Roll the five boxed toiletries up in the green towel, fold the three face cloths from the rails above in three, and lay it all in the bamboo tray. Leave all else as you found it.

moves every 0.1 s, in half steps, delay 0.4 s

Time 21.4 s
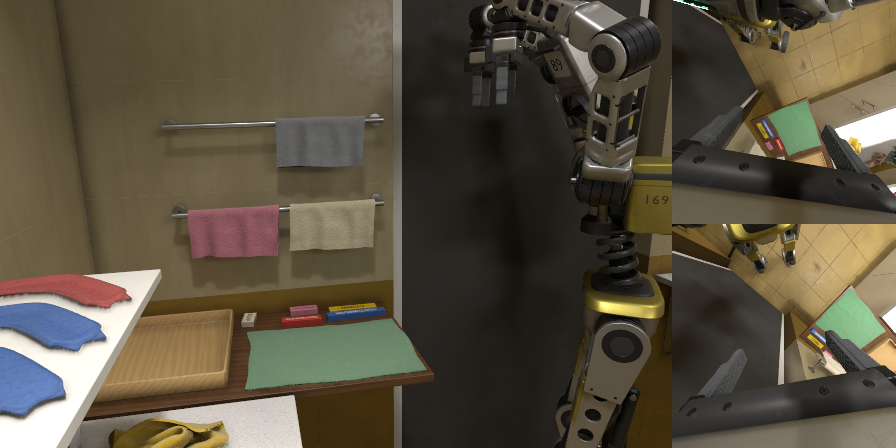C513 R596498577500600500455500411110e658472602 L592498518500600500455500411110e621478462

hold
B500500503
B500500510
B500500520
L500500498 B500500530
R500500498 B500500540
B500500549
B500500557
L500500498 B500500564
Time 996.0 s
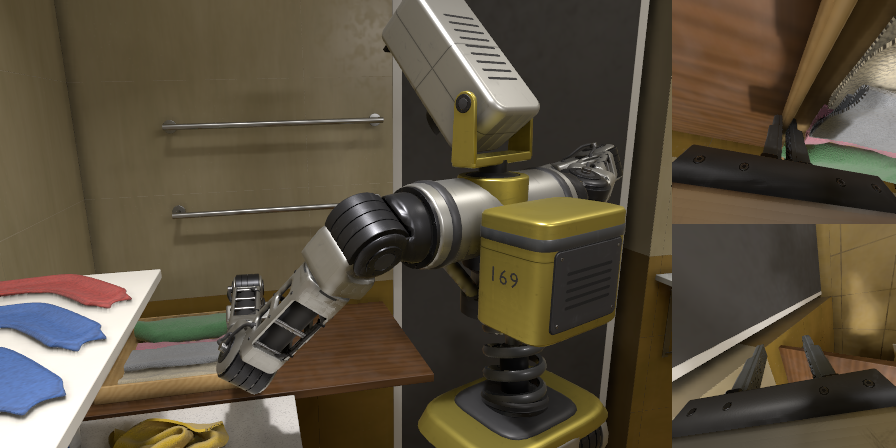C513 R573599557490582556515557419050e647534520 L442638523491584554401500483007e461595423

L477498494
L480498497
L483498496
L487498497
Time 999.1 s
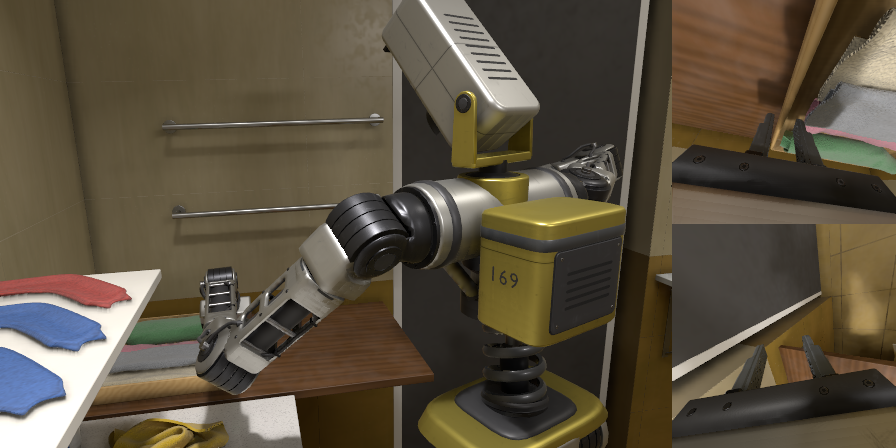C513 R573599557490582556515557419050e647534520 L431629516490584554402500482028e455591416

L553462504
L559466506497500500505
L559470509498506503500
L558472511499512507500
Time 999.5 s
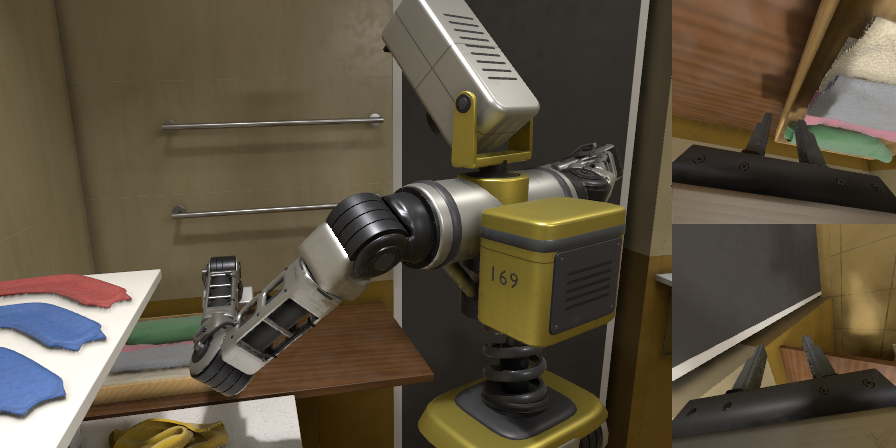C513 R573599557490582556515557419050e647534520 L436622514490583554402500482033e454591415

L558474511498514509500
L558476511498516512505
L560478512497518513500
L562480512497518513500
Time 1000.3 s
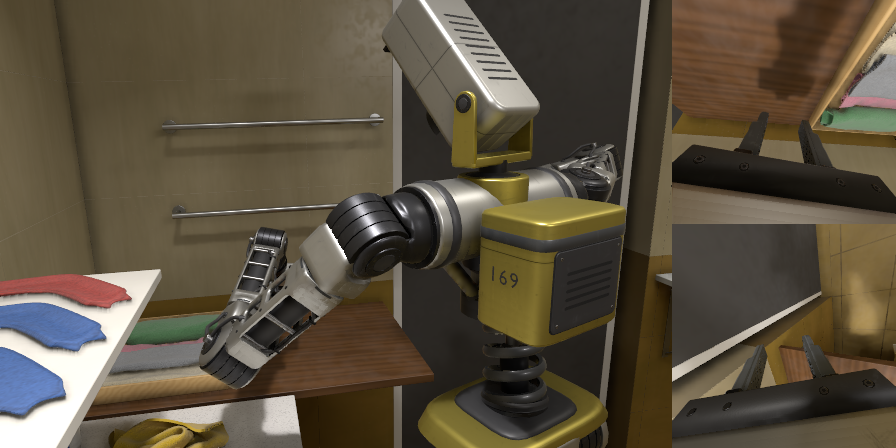C513 R573599557490582556515557419050e647534520 L461610518489584553401489497043e457591423

L565488511497516510500
L557490509498514509503
L544494509499510507500
L531496507499508504500
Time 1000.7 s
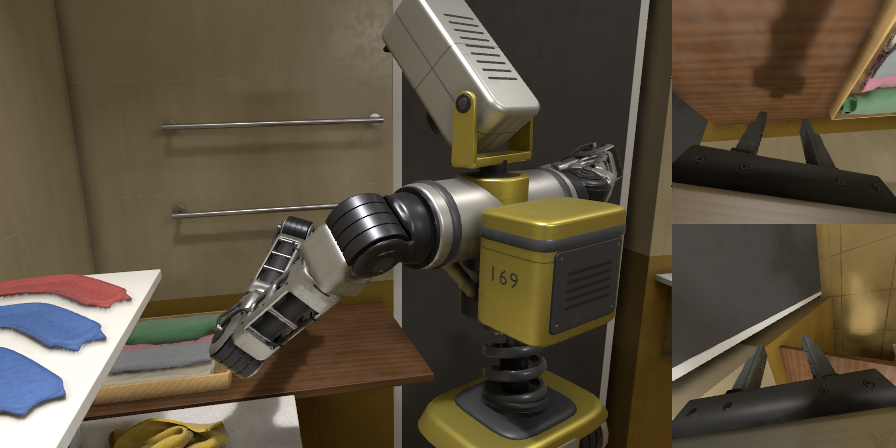C513 R573599557490582556515557419050e647534520 L473606520488584553402481509047e459591429

L516500502
hold
L500500500500500500500
L500500500
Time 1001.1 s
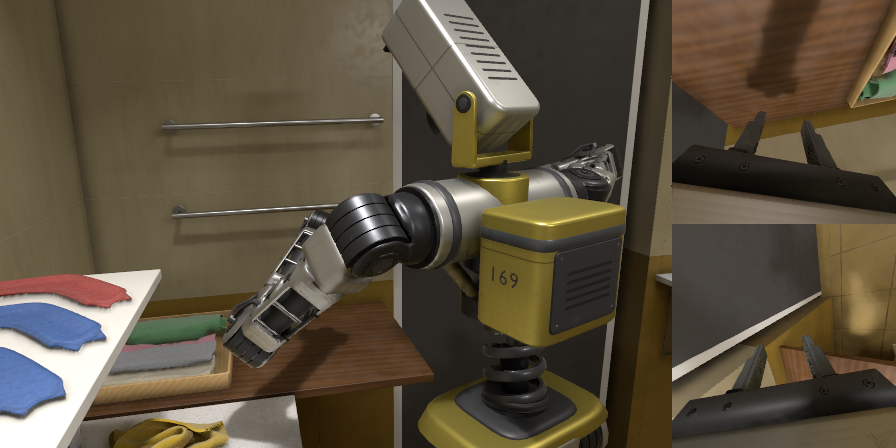C513 R573599557490582556515557419050e647534520 L485604522488584553405474519050e463590435

hold
hold
hold
hold
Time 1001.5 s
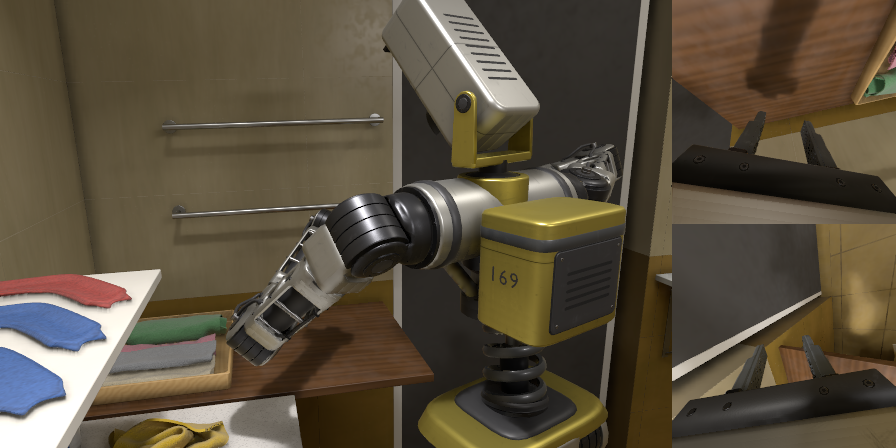C513 R573599557490582556515557419050e647534520 L487604522488584553406474521050e463590437

hold
hold
hold
hold
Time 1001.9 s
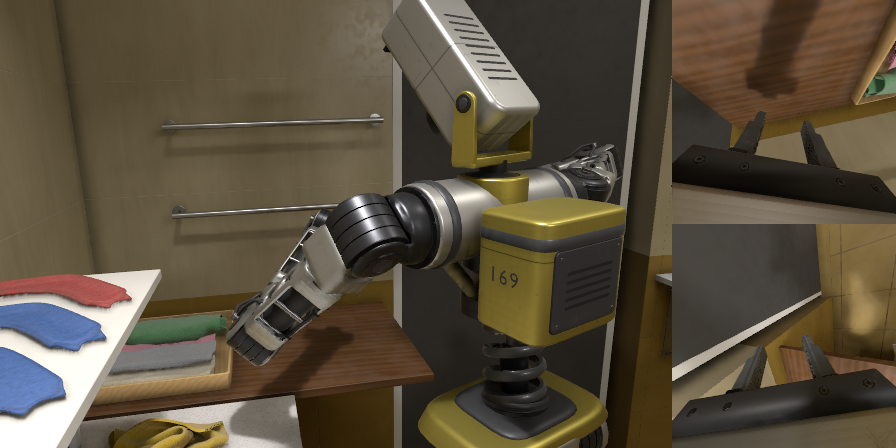C513 R573599557490582556515557419050e647534520 L488604522488584553406474521050e463590437

hold
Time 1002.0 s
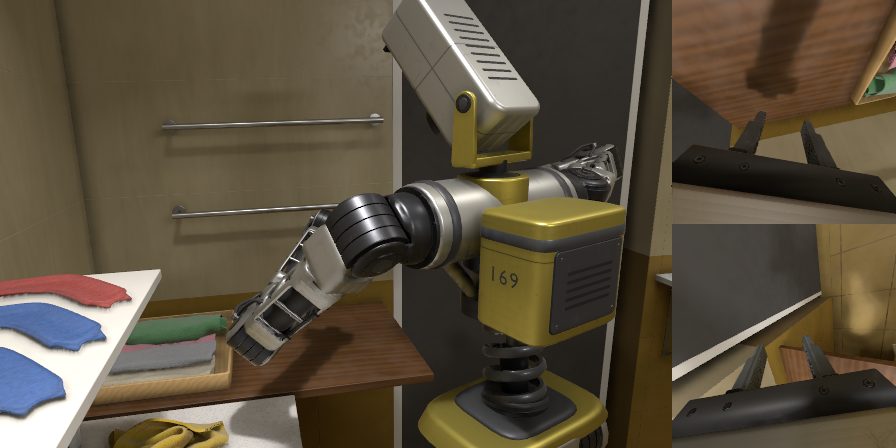C513 R573599557490582556515557419050e647534520 L488604522488584553406474521050e463590437

hold
hold
hold
hold
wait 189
done
